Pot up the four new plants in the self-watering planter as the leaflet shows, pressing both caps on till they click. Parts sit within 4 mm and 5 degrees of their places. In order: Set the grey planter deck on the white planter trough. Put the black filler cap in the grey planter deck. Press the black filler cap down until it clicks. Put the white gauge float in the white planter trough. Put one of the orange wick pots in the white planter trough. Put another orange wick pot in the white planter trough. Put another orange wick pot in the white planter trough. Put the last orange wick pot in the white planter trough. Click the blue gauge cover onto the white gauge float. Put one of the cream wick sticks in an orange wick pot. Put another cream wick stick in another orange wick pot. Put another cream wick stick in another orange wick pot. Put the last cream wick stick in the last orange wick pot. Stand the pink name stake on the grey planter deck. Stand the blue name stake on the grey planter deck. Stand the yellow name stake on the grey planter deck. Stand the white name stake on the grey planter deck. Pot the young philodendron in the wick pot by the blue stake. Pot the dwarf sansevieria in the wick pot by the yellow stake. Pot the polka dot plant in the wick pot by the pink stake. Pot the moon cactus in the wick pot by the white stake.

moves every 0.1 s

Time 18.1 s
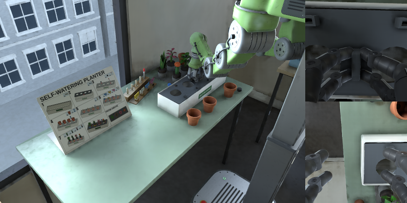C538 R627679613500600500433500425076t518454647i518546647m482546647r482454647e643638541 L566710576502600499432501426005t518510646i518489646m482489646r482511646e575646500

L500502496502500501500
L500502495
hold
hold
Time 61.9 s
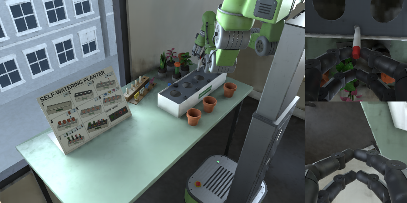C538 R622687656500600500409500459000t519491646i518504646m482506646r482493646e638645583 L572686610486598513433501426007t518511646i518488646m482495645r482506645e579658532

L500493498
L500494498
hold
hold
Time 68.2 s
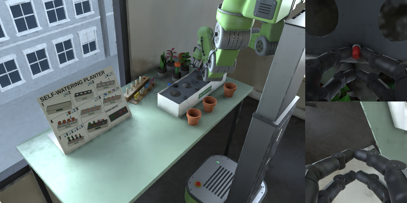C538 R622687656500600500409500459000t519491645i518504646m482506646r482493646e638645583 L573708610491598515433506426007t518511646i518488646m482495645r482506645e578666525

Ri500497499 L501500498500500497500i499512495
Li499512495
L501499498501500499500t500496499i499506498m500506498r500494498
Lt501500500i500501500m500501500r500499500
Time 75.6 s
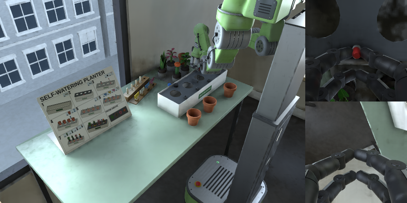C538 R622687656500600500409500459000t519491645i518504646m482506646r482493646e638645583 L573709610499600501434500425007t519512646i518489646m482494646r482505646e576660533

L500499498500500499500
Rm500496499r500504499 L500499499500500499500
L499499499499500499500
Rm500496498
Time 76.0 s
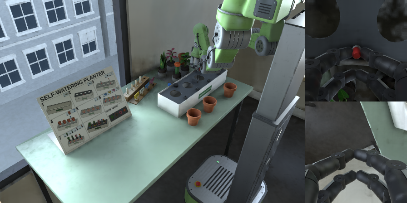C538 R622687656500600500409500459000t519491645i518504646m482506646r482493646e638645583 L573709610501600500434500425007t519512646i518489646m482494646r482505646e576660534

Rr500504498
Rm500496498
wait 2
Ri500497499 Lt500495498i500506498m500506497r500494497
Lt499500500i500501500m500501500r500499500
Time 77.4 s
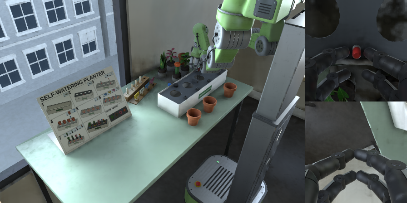C538 R622687656500600500409500459000t519491645i518504646m482506646r482493646e638645583 L573709610501600500434500425019t518518646i518483646m482484646r482517646e576660534

Rr500503499
Rr500503499
hold
Ri500496498
hold
L500496499
L500491499
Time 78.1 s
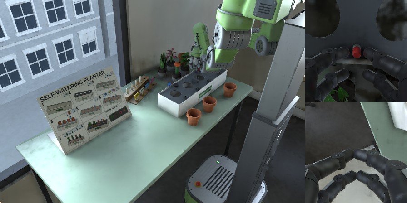C538 R622687656500600500409500459000t519491645i518504646m482506645r482493646e638645583 L572708610501600500434500425019t518518646i518482646m482482646r482517646e576660534

L500484496
L500476492500501499500
L499475483500502499500t500506500i500494500m500494500r500507500
Rm500496499 L498482471499504500500t500512500i500488500m500488500r500512500
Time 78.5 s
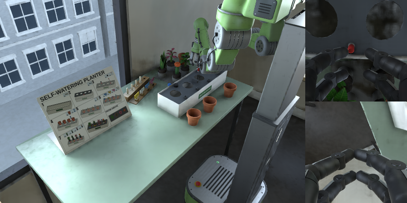C538 R622687656500600500409500459000t519491645i518504646m482506645r482493646e638645583 L572699605501600500432501426026t518521646i518479646m482479646r482521646e575659532

L497488460499505501500t500516500i500484500m500484500r500516500
L496492454499506501500t500517500i500482500m500482500r500518500
L496495453499506500500t500517500i500482500m500482500r500518500
L496497456499505500500t500517500i500482500m500483500r500518500
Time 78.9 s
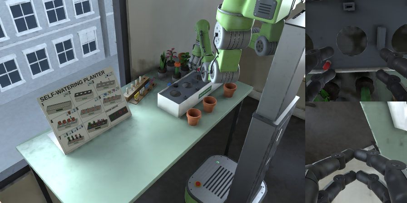C538 R622687656500600500409500459000t519491645i518504646m482506646r482493646e638644583 L570695586501600501426501432069t518543647i518458647m482458646r482542646e575661516

L497498465499504500500t500511500i500488500r500512500
L498499477
L499500487498501500500m500497500
Le501491494
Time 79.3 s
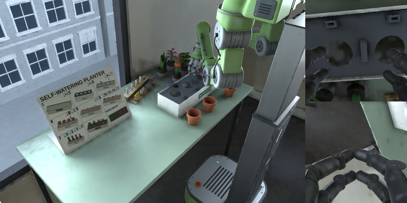C538 R622687656500600500409500459000t519491645i518504646m482506646r482493646e638645584 L570695578501600500424501435085t518551647i518449647m482450646r482551646e576660506

hold
hold
L500499498
Ri500497499 B498503500
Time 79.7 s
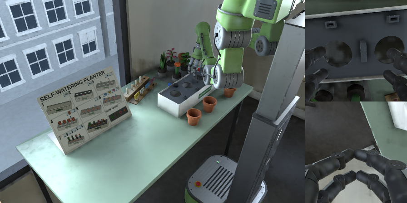C538 R622687656500600500409500459000t519491645i518504646m482506646r482493646e638645583 L570695578501600499424500435086t518551647i518449647m482449646r482551646e576659506

B493513500
B486526500
B480538500
B476546500
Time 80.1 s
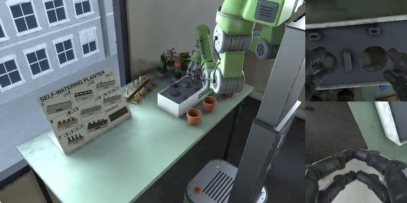C538 R618687643500600500409500459000t519491645i518504646m482506646r482493646e635644572 L566695565501600499424500435086t518551647i518449647m482449646r482551646e573659494

B474549500
B474548500
B477541500
B483531500
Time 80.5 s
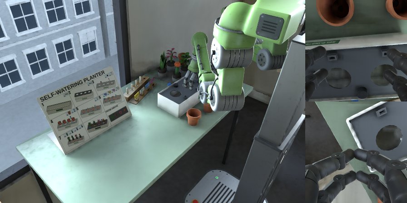C538 R612686619500600501409500459000t519491645i518504646m482506646r482493646e629645550 L560695541501600500424501435086t518551647i518449647m482449646r482551646e567659472

B491518500
hold
hold
hold
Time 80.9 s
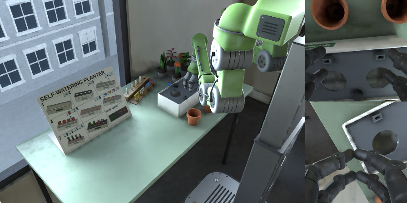C538 R612687618500600500409500459000t519491645i518504646m482506646r482493646e628645545 L560695540501600499424500435086t518551647i518449647m482449646r482551646e566659468

hold
hold
L499498495501501500500
hold
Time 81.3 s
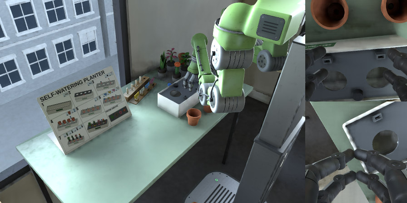C538 R612686617500600500409500459000t519491645i518504646m482506646r482493646e628645545 L560695539501600500424500435086t518551647i518449647m482449646r482551646e566659467

hold
hold
Ri500496499 L501500500
L500500497
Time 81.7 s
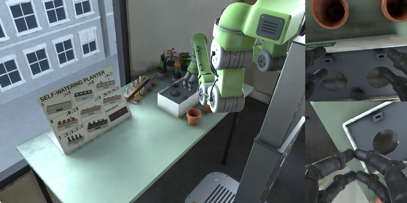C538 R612687618500600500409500459000t519491645i518504646m482506646r482493646e628645545 L560695540501600499424500435086t518551647i518449647m482449646r482551646e566659468

L499502491500501500500
Ri500496498 L499505482500502500500
Re500501501 L498509471500503500500e502503471
L498513463501504500500
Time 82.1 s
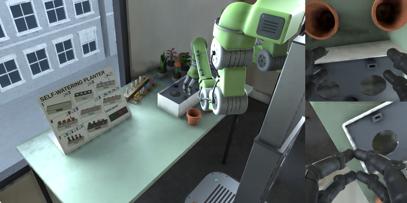C538 R612687618500600500409500459000t519491646i518504646m482506646r482493646e628645545 L559698530501600500421500438086t518551647i518449647m482449646r482551646e566660460

L498517457500505500500
L497518455500505501500
L497516458500505501500
L498514464499504500500
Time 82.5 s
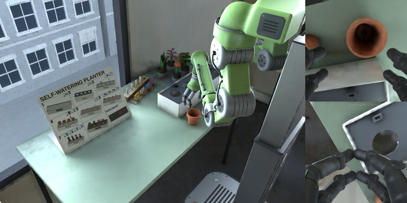C538 R612687618500600500409500459000t519491646i518504646m482506646r482493646e628645545 L558705512500600501417500444086t518551647i518449647m482449646r482551646e568665441

L499509475499503500500
L499505486
L500502494
hold
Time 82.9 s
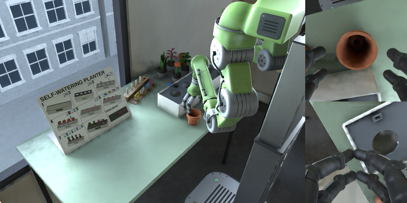C538 R612687618500600500409500459000t519491646i518504646m482506646r482493646e628645545 L557707507500600500416500446086t518551647i518449647m482449646r482551646e569666434

hold
hold
hold
L500500499
L500501499
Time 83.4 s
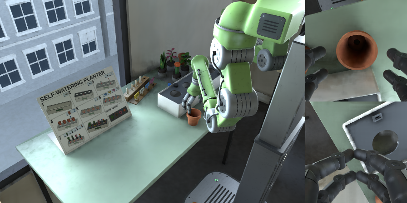C538 R612687618500600500409500459000t519491646i518504646m482506646r482493646e628645545 L557708507500600500416500446086t518551647i518449647m482449646r482551646e569666434

hold
hold
L500505498
Ri500497499 L500512497t500497500i500503500m500503500r500497500e501510497
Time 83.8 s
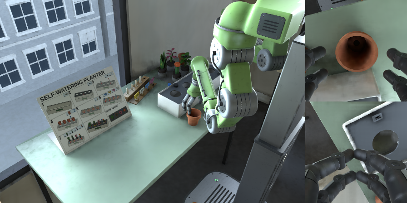C538 R612687618500600500409500459000t519491646i518504646m482506646r482493646e628645545 L557710507500600500416500446086t518551647i518449647m482449646r482551646e569667434

L500518498501500500500t500495500i500505500m500506500r500494500
L500521498t500488500i500515500m500516500r500484500
Ri500497498 L500518499t500499500i500503500m500504500r500497500
L500513499i500497500m500497500r500503500
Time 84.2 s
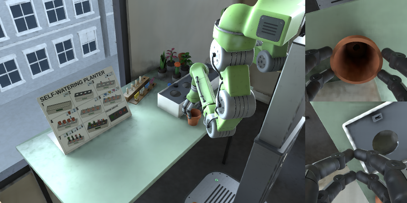C538 R612687618500600500409500459000t519491646i518504646m482506646r482493646e628645545 L557718507500600500416500446071t518544647i518458647m482458646r482542647e570671432

L500506498t500505500m500493500r500507500
Rm500497499
L500500499m500498500
Lt500497500i500503500m500503500r500497500
Lt500491500i500508500m500509500r500491500
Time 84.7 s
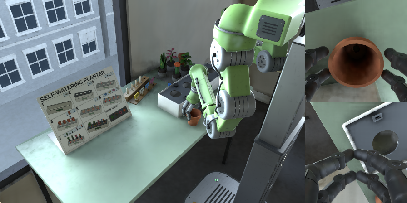C538 R612687618500600500409500459000t519491645i518504646m482506646r482493646e628645545 L557719507500600500416500446076t518546647i518454647m482454646r482546647e570672432

Lt500488500i500512500m500512500r500488500
Lt500489500i500511500m500511500r500489500
Lt500493499i500511499m500512499r500490499
Lt500481496i500528494m500529494r500473494
Lt500469491i500543485m500545485r500458485
Lt500469491i500544484m500545484r500457485
hold
Li500543485
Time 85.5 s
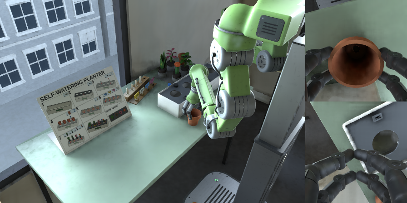C538 R612687618500600500409500459000t519491645i518504646m482506646r482493646e628645545 L557719507500600500416500446061t519538646i518461646m482461646r482538646e570672432

hold
hold
L501493499
L500485499
L499476502
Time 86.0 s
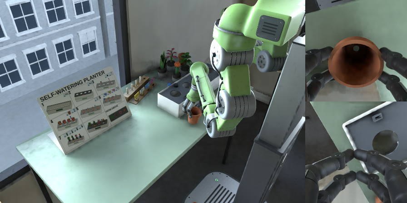C538 R612687618500600500409500459000t519491645i518504646m482506646r482493646e628645545 L557715507500600501416500446061t519538646i518461646m482461646r482538646e570671432

L497468505
L494461510
L491457515
L488458522
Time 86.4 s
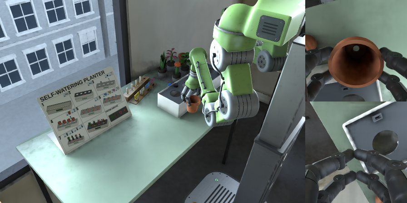C538 R612687618500600500409500459000t519491645i518504646m482506646r482493646e628645545 L554697513500600501416501446061t519538646i518461646m482461646r482538646e568663440

L484462527
Rr500504499 L480471534
Ri500496499 L478482540
Rm500496499 L475491543
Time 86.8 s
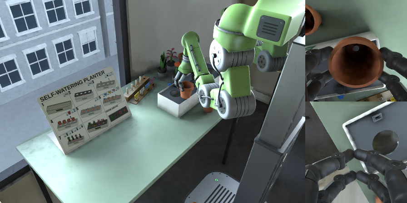C538 R612687618500600500409500459000t519491645i518504646m482507646r482493646e628645545 L545687529501600500416500446061t519538646i518461646m482461646r482538646e564653457

Rm500496498 L475498543
L478506538
L483511530
L490512517
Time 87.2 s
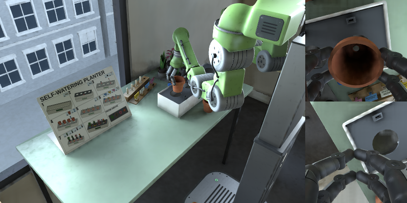C538 R612687618500600500409500459000t519491645i518504646m482506646r482493646e628645545 L536690545501600499416500446061t519538646i518461646m482461646r482538646e558653474

L496512506
L500508500
hold
hold
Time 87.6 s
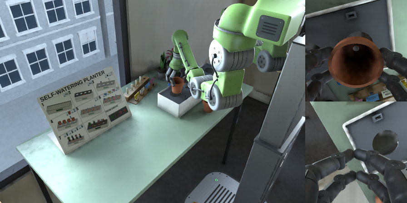C538 R612687618500600500409500459000t519491645i518504646m482506646r482493646e628645545 L536693546500600500416500446061t519538646i518461646m482461646r482538646e557655476

hold
L497501497501500500500
L494504495
L496512495501500500500e500505495
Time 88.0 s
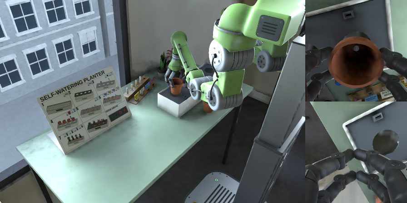C538 R612687618500600500409500459000t519491645i518504646m482506646r482493646e628645545 L534695545500600501416501446061t519538646i518461646m482461646r482538646e557657475

L499518497i501543485m501544485r501458486e501507495
Rr500503498 L500524498i501543485m501544485r501458486
L500526499i501543485m501544485r501458486
L500522499i501543485m501544485r501458486
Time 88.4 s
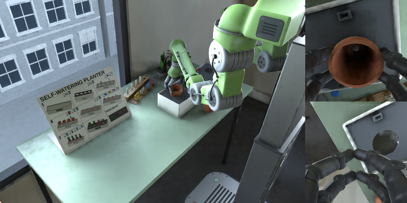C538 R612687618500600500409500459000t519491645i518504646m482506646r482493646e628645545 L534706545500600501416501446061t519538646i518461646m482461646r482538646e557661473

L500516499i501543485m501544485r501458486
L500511498i501543485m501544485r501458486
L500508498t499477495i501534491m501534491r501467491
L500504499t500492499i500512499m500512499r500488499
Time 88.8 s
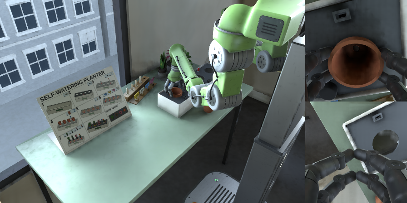C538 R612687618500600500409500459000t519491645i518504646m482506646r482493645e628645545 L534710545500600501416501446061t519539646i518461647m482461646r482538646e558664472

Lt500501500i500499500m500499500r500501500
Lt500501500i500499500m500499500r500501500
Ri500497498m500497499 L500501498t500501500i500499500m500499500r500501500
Lt500502500i500498500m500499500r500502500
Lt500505500i500495500m500495500r500506500
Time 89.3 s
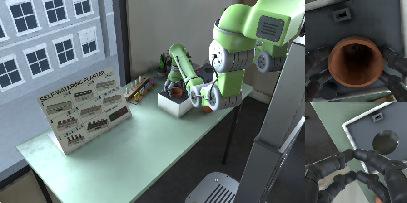C538 R612687618500600500409500459000t519491645i518504646m482506646r482493645e628645545 L534710545500600502416501446068t519542646i518458647m482458647r482540646e558664472

Lt499507500i500493500m500494500r500508500
Lt499504500i500493500r500509500
Lm500499500r500507500
Li500497500r500505500
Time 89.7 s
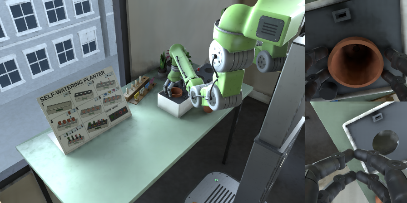C538 R612687618500600500409500459000t519491645i518504646m482506646r482493645e628645545 L534711545500600502416501446079t518547646i518452646m482453647r482548646e558664472

hold
hold
R495500496500501500500t500498500i500501500m500501500r500499500 L500494498i500499500r500502501
R490500493500503500500t500481503i500520503m500519503r500481503 L500487498r500501501
R482501488500504500500t500464502i500541502m500540502r500461502 L495478495500499500500i500502500r500498500
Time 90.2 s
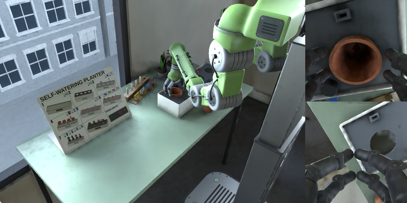C538 R610687617500600500408500461007t519486646i518509647m482510647r482489646e627646544 L534708545500600502416501446080t518547646i518451647m482453647r482551647e558663472

R474502484500506500500t500464500i500544500m500542500r500458500 L489473489500496500500r500496500
R468504481500508500500t500476498i500530498r500471498 L480477481500492500500
R465504479500509500500r500487498e491505491 L471484473499490499500
R463504478500509500500e491502491 L463489468499488499500i500501500e494494494
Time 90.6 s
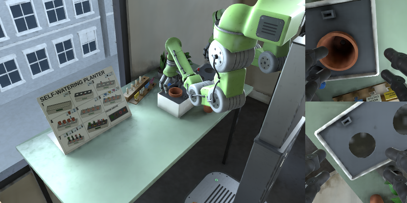C538 R596689609500600500404500472085t519449646i518550647m482551647r482449647e624648541 L526698537500600502422501438078t518547646i518453647m482453647r482547647e555659469

R462504478500509501500m500501500e490504492 L460493466499486500500
R462506477500510501500e490508493 L460495465499485500500
R463505476500510501500i500499500 L460493465500486500500
R465505474500510500500t500501500m500499500r500501500 L461494465499486501500
